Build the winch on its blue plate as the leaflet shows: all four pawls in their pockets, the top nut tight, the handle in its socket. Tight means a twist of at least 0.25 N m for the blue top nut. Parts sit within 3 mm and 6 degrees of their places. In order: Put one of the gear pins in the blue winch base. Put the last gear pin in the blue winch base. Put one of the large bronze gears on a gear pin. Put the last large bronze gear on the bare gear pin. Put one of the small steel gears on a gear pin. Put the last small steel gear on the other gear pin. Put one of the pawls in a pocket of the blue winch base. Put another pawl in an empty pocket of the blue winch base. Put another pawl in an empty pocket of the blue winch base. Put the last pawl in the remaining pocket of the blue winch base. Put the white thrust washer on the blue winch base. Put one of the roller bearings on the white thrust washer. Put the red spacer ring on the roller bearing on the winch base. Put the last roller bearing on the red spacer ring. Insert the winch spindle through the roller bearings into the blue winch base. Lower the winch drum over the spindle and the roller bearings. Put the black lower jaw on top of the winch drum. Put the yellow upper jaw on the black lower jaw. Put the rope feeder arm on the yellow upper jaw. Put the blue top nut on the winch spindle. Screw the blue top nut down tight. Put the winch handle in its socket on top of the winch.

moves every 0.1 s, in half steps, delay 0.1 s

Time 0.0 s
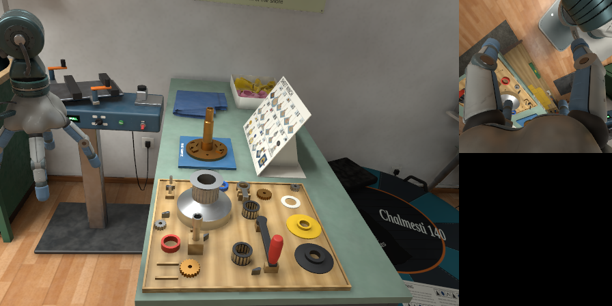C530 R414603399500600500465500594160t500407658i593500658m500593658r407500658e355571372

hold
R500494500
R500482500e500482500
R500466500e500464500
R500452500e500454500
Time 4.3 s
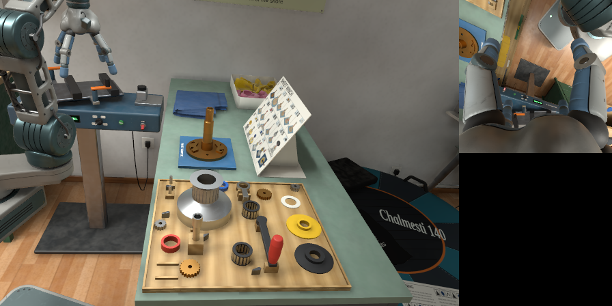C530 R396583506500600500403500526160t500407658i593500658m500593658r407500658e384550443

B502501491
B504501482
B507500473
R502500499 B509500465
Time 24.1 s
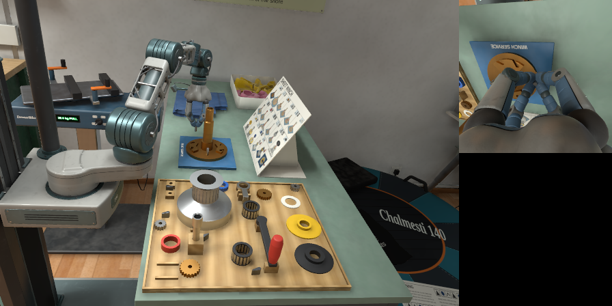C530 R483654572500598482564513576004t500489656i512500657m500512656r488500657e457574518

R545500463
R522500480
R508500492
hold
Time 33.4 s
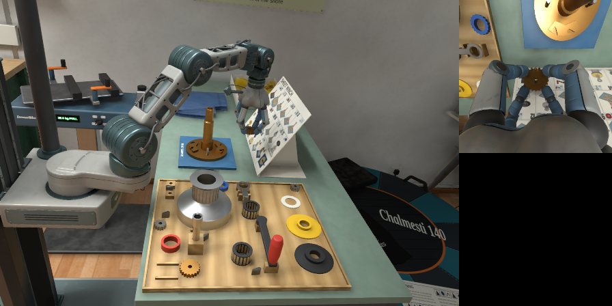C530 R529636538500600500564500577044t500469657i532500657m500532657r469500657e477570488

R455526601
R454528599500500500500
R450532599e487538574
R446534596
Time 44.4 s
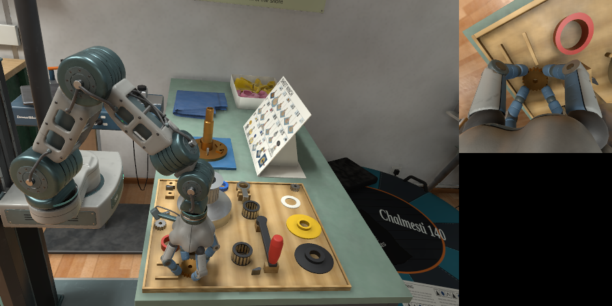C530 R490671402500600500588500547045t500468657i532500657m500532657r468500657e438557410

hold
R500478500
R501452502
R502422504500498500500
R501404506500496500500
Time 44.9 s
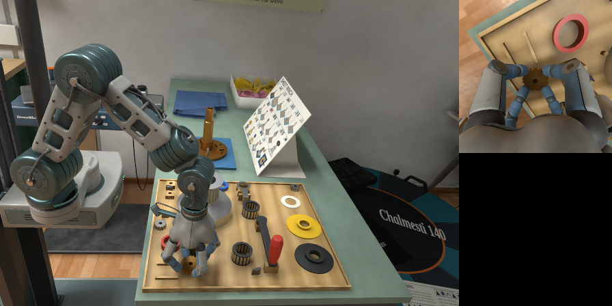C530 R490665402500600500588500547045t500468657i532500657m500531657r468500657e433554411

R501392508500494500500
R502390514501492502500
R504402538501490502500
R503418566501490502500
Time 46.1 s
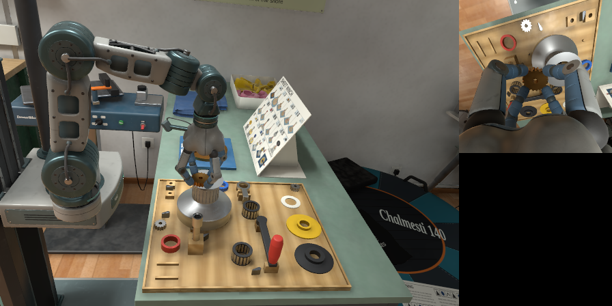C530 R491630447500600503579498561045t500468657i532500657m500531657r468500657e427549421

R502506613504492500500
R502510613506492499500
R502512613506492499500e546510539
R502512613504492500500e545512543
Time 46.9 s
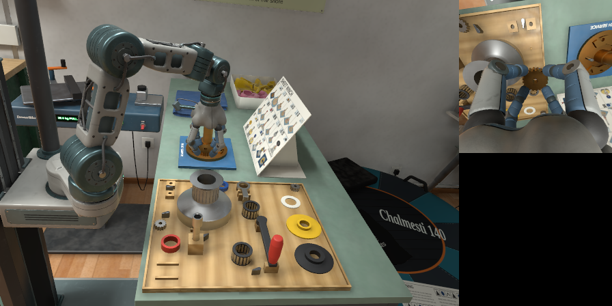C530 R492635494499600509572495569045t500468657i532500657m500531657r468500657e445553440

R502530608506492499500e541518567
R504534608506494499500
R502540604505494498500
R502544600507492497500
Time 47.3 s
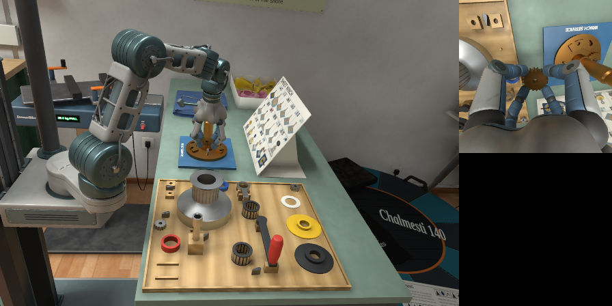C530 R492641514498599512569493572045t500468657i532500657m500531657r468500657e452556451

R504546592508492499500
R504546579506494499500
R503538557506496499500
R503528540
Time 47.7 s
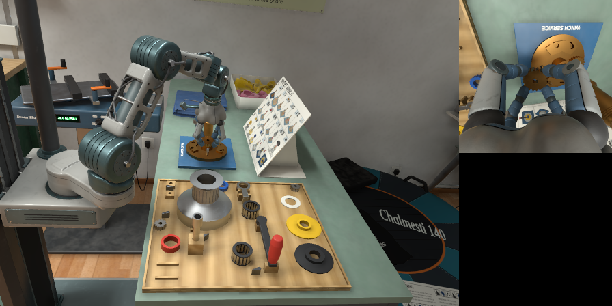C530 R493652535498599516565490576045t500468657i532500657m500531657r468500657e459563468

R502514519
hold
hold
hold
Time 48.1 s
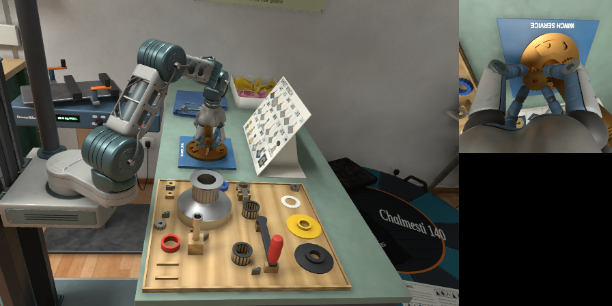C530 R493655539498599517564488576045t500468657i532500657m500531657r468500657e460564470

R502498499
R500500500
R500512500
R500522500i482499493m500483493r518499493
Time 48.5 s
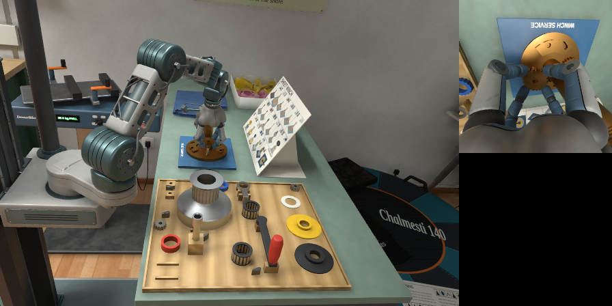C530 R493656539498598517564488576045t500468657i532500657m500531657r468500657e460564470

R500524500
R500522500
R500522500
R500524500
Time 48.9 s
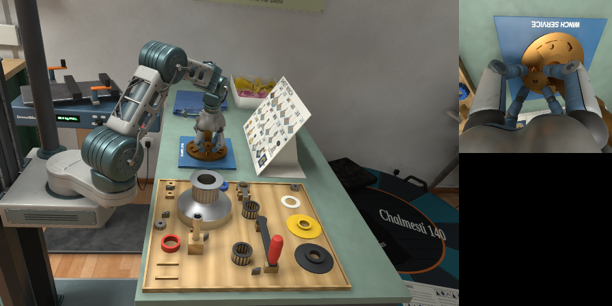C530 R493661539498598517564488576045t500468657i532500657m500531657r468500657e461566472

R500526500i482499493r518499493
R499526498i482499493r518499493
R500518500i482499493r518499493
Ri482499493r518499493
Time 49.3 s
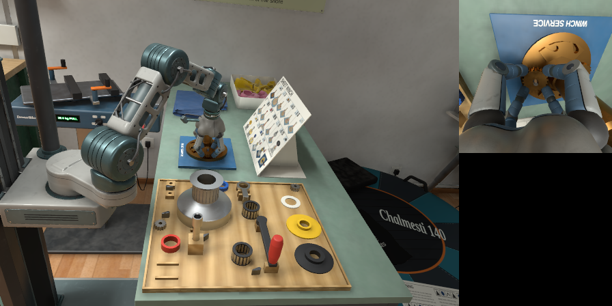C530 R493665539498598517564488576045t500468657i532500657m500531657r468500657e462567473

Ri482499493r518499493
Ri482499493r518499493
Ri482499493r518499493
R500502500t500506498i491499497m500491497r509499497
Rt500499500i499500500m500499500r500500499
Rt500498500i502500500m500502500r498500500
Rt500498500i502500500m500502500r498500500
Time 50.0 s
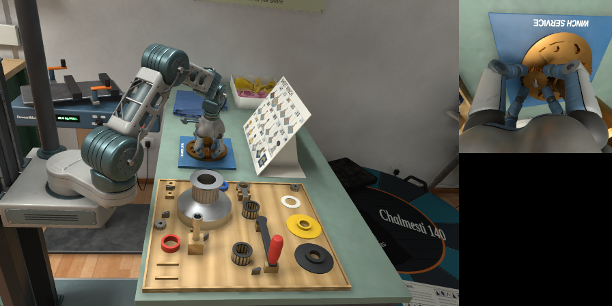C530 R493666539498598517564488576047t500467657i533500658m500533657r467500657e462567473

Rt500498500
Rm500501500
Rr498500500
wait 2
R500476496
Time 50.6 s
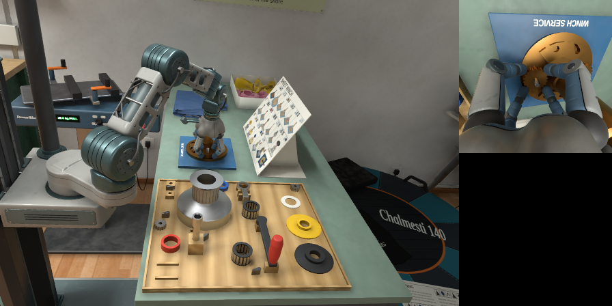C530 R493666539498598517564488576050t500465657i534500657m500534657r465500657e462567473

R503450488t500504500i495500500m500495500r504500500
R514434472499500498500e489480465
R529438457497498499500t500504500i495500500e496486462
R550460439494498501500t500504500i497500500m500497500r504500500
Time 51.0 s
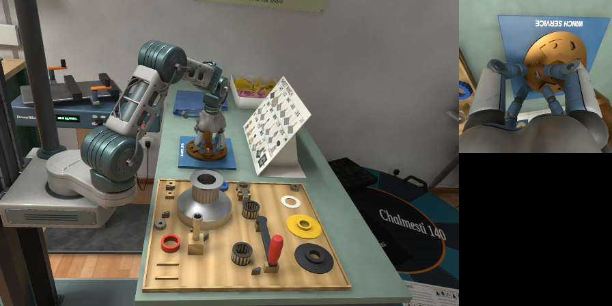C530 R495656535499599517564488576043t500468657i531500657m500530657r468500657e460564467

R568482426491500500500t500501500i499500500m500499500r501500500
R576502420491502500500t500504498i493500497m500493497r506500498
R576510420491502500500t500502500i499500500m500499500r502500500
R581510425491500500500t500504499i494500498m500494498r506500498
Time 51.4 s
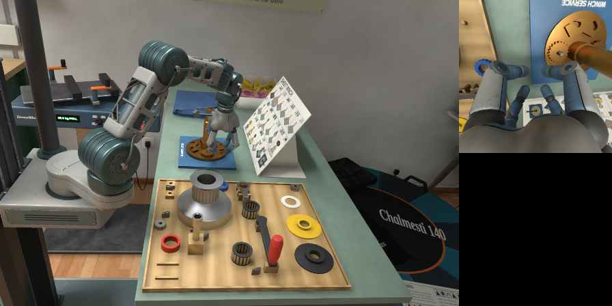C530 R509653519499599512564492576036t500472656i527500656m500527656r471500656e465564461

R586506432492500497500t500507498i489500496m500490496r510500496
R593498437492500497500t500498501i502500501m500502501r498500501
R594490441493500499500t500497501r497500502
R598486450493500499500t500496502
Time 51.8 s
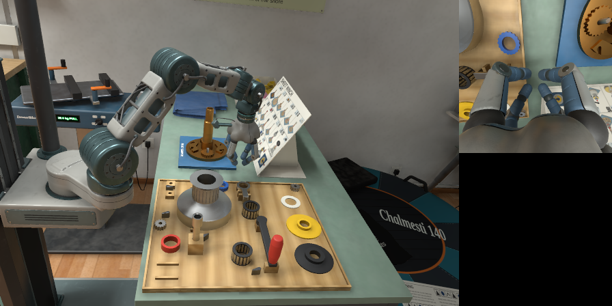C530 R527653505500600506564495577029t500474656i522500655m500522655r476500655e474568459

R600484458493502499500e556538508
R603492470495500498500
R607508479495500498500
R606528493
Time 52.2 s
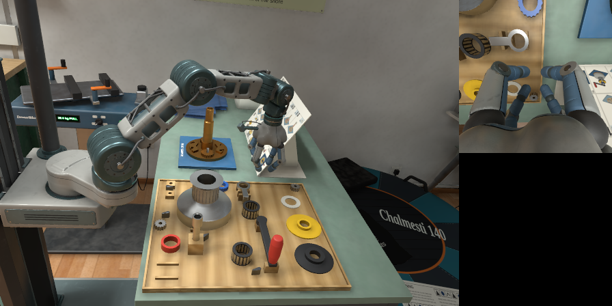C530 R548651496499600503564498577036t500472657i528500657m500527657r472500657e488577462

R600542504497502497500
R588552511
R575554517
R556546519
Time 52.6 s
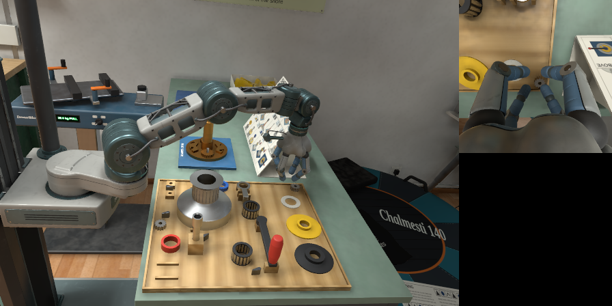C530 R567660497499600501564500577036t500472657i528500657m500528657r472500657e502594472

R538534516
R517518510
R507508506
R503500503499500498500
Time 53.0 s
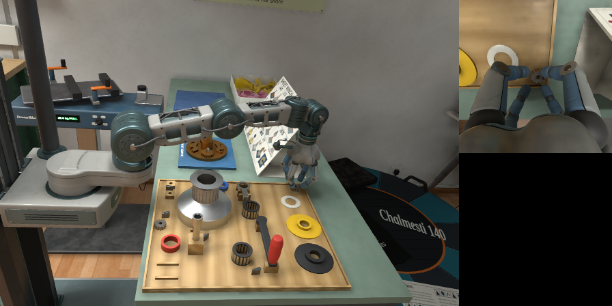C530 R574666499500600501564500577036t500472657i528500657m500528657r472500657e505603477

hold
hold
hold
R503512501
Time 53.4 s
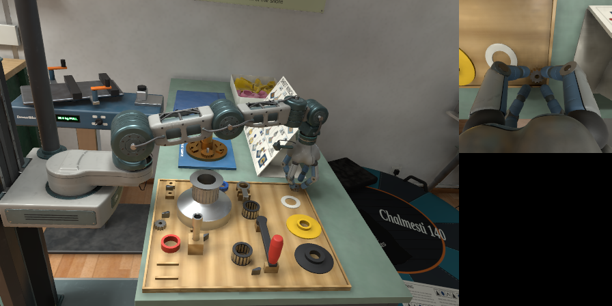C530 R574666499500600500564500577036t500472657i528500657m500528657r472500657e505604478

R502524504
R502526504
R500520500
hold
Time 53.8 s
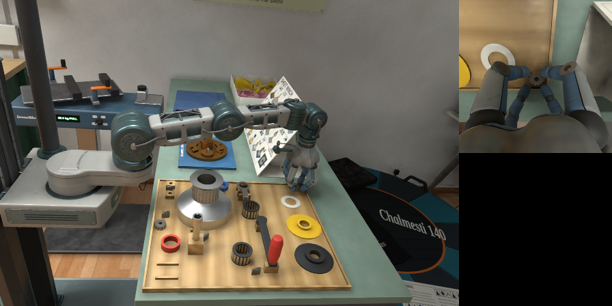C530 R574670499500600500564500577036t500472657i528500657m500528657r472500657e505606479

R501504502
R501502502
Rt500505500i496500500m500496500r504500500
hold
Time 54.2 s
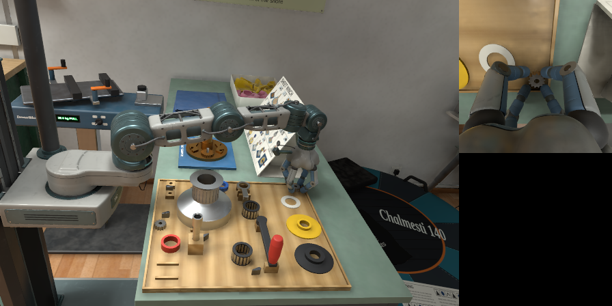C530 R574671499500600500564499577036t500472657i527500657m500527657r472500657e505606478

Rt500505500i501500500m500496500r504500500
Rt500499500m500502500r501500500
Rt500504498i494500498m500494498r506500498
Rt500508496i486500495m500487494r512500495
Rt500509496
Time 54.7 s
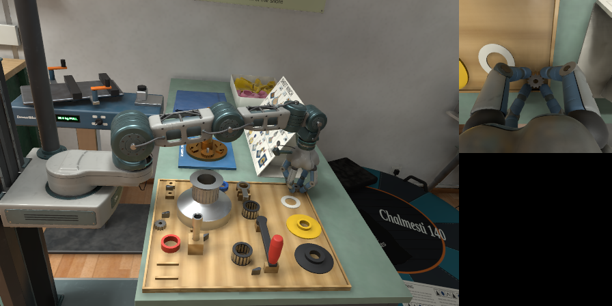C530 R574671500501600500564499577030t500476657i525500657m500525657r476500657e505606479

Ri488500495r511500495
Rr511500495
Rm500488495r512500495
Ri488500495
Rm500487494r512500494
R497488499t500508497i487500494r513500494
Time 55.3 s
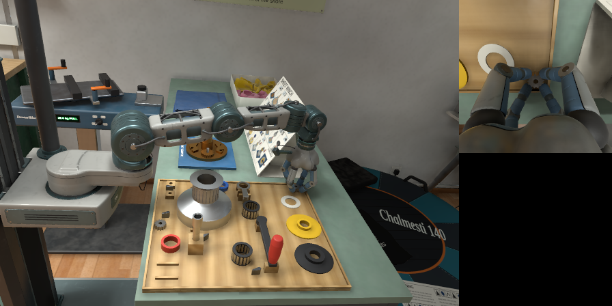C530 R574671500501600500564499577028t500477657i523500657m500524657r477500657e505606479

R490468498m500486494
R473456494i486500494
R450458491t500509496i485500493m500485493r514500493
R432464489t500511495i483500492m500483492r516500492e452402456
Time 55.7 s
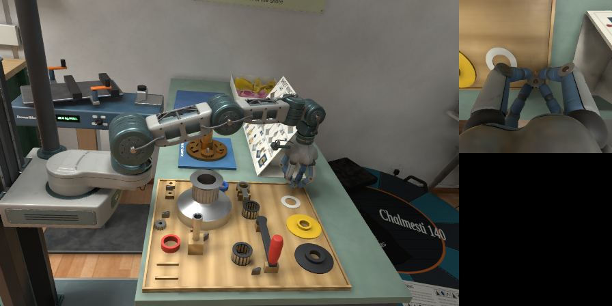C530 R569664499501600500564499576028t500477657i523500657m500524657r477500657e501595474

R414468488
R397472491
R387476497
R385478507503500503500
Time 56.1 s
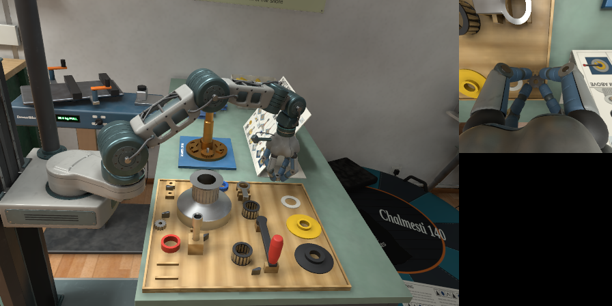C530 R549658497502600500564499576027t500477657i523500657m500524657r477500656e486575465

R385482522504498505500
R389484531506498504500
R393488545
R398490556506500504500
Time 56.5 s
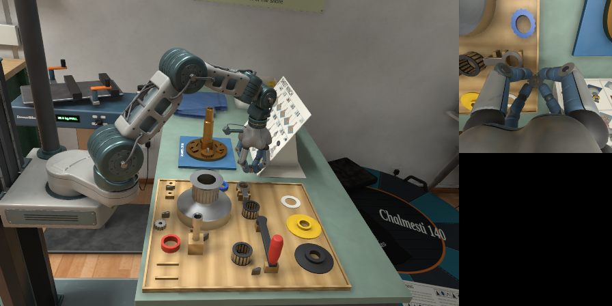C530 R529655502501600503564497577027t500477657i523500657m500524657r477500656e475566461

R405492566508500503500
R412494574508500503500
R418496582508500503500
R423498588510500502500e479502527
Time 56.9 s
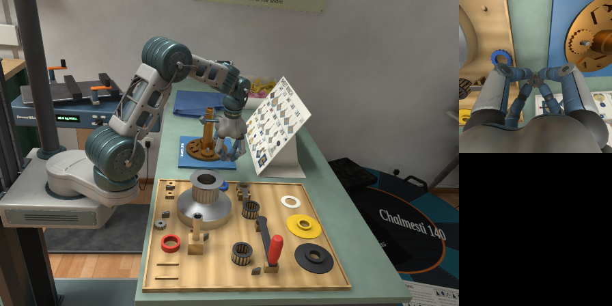C530 R510654516500600508564494577027t500477657i523500657m500524657r477500656e465560462

R433500586510498502500
R443500580510498502500
R456500568508500503500
R468500551505500502500
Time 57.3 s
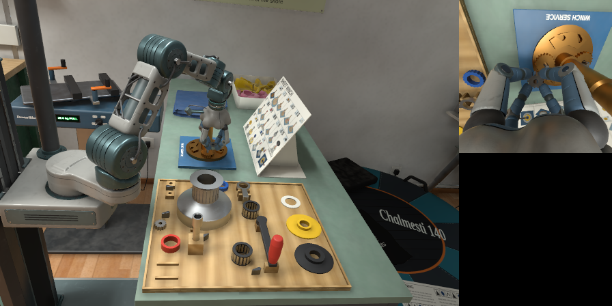C530 R495654535499599514564490576027t500477657i523500657m500524657r477500656e461561470

R483500527504500500500
hold
hold
hold
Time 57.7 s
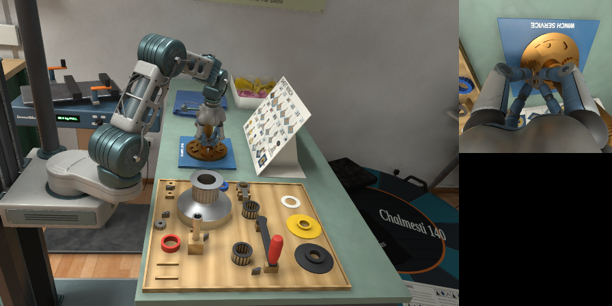C530 R493654539499599516564488576027t500477657i523500657m500524657r477500656e460561472

hold
R500510500
R499520498
R499522498
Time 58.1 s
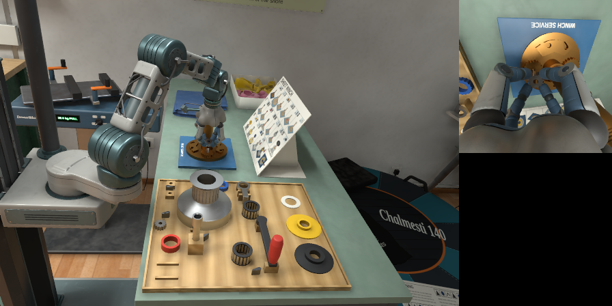C530 R493656539499599516564488576027t500477657i523500657m500524657r477500656e461561472

R499518498
R500516500
R500516500
R500518500t500510496m501483492
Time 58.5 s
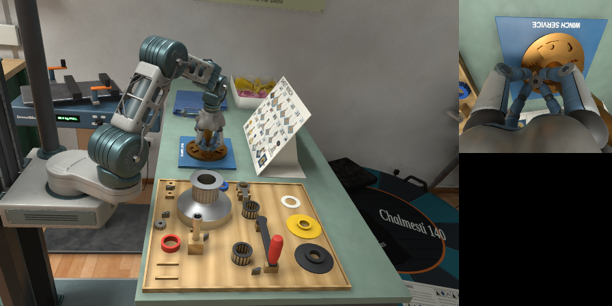C530 R493660538498599516564489576027t500477657i523500657m500524657r477500656e461562473

R500518500m501483492
Rm501483492
Rm501483492
R500502500m501483492
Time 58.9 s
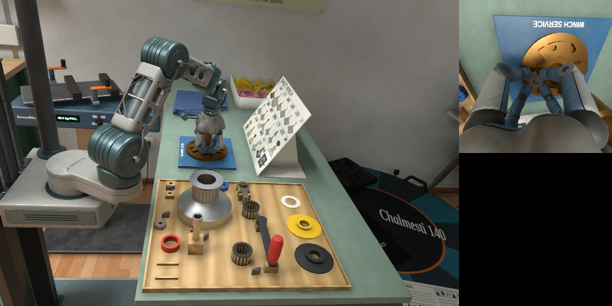C530 R493662538499599516564488576027t500477657i523500657m500524657r477500656e462563474

Rm501483492
Rm502483492
Rt500505498i491500496m501491496r508500496
Rt500501500i501500500m500501500r500500501
Rt500498500i502500500m500502500r498500500
Rt500497500i503500500m500503500r497500500
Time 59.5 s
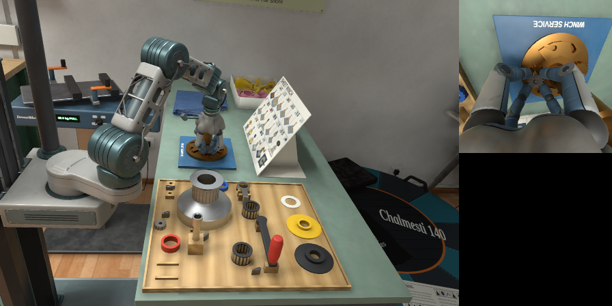C530 R493662538499599516564488576029t500477657i525500657m500525657r476500657e462563474

hold
Rt500498500m500501500
Rt500498500i501500500m500501500r498500500
Ri501500500
Rt500498501r498500501
Ri501500501
Rm500501501
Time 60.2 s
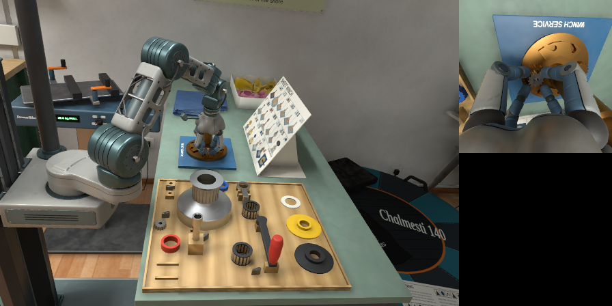C530 R493662538499599516564488576037t500472658i528500657m500528657r472500657e462563474

R499496498
R498476490
R496454476498502501500
R487440451494506501500
R476438425489508500500
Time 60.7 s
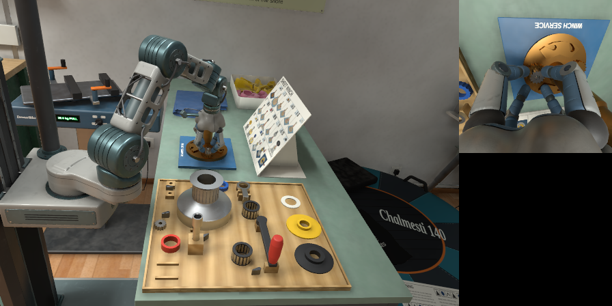C530 R493656535499599516565489575038t500471658i528500658m500529658r471500658e459559468

R470446408489510500500
R466456399490512502500
R465466395490512502500
R464474393492512501500
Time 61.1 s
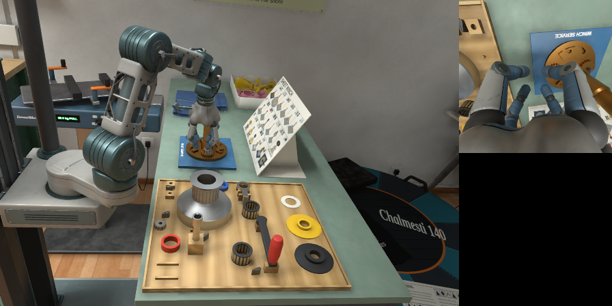C530 R486646516499600509570494571038t500471658i528500658m500529658r471500658e449552452

R465480391494512501500
R464484389494512501500
R462486390495512502500
R462488390495512502500
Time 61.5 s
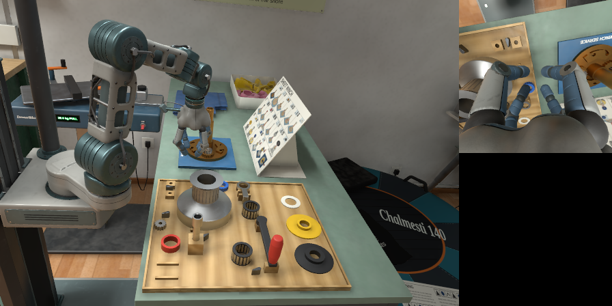C530 R480642496500600506575496566038t500471658i528500658m500529658r471500658e440549439

R462490390496512502500
R464492389496514502500
R464496389496514502500
R464502389495514502500
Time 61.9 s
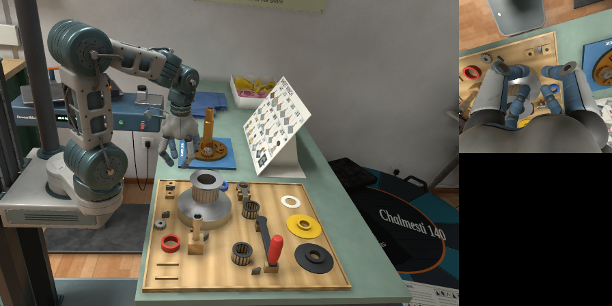C530 R472640474500600504581497558038t500471658i528500658m500529658r471500658e426549422

R465514391494514501500
R468528394496516500500e431500472
R478550405496520502500e452494495
R484570420496520502500e480492515
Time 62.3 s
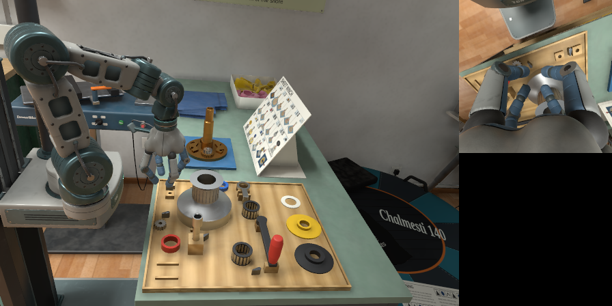C530 R464644448500600502588499548038t500471658i528500658m500529658r471500658e408549412

R494584448498518501500e513496525
R501586471497516499500e537502530
R507572490499512498500e543506527
R509552500499508498500e537508521
